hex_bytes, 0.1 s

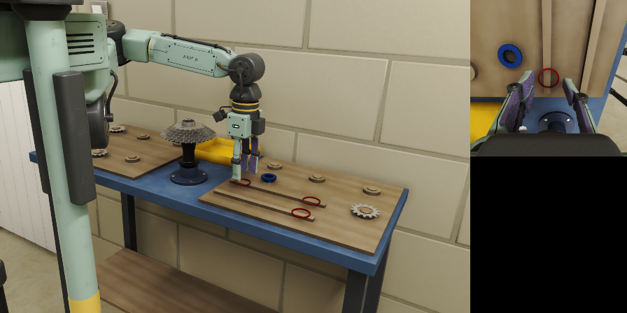R 32 371 910, 0 100 0, -51 0 -86, 48. Base. Camera 424, 1 35 94, 100 -3 0

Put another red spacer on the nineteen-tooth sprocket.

80080183E80080080098F800800800
